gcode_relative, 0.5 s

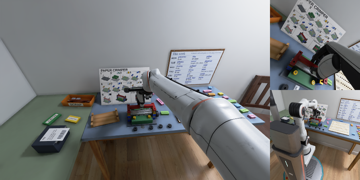R 545 49 121, 1 0 -100, 100 -1 1, 12, tips 22 49 176, 34 82 178, 9 82 178, -14 61 79, -32 59 72. Base. Camera 29 147 577, 84 -9 -54, -11 -99 0

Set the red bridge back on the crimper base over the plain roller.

G91 G1 X0.6 Y0.3 Z-6.3 A0.0 B0.0 C0.0 S0.0
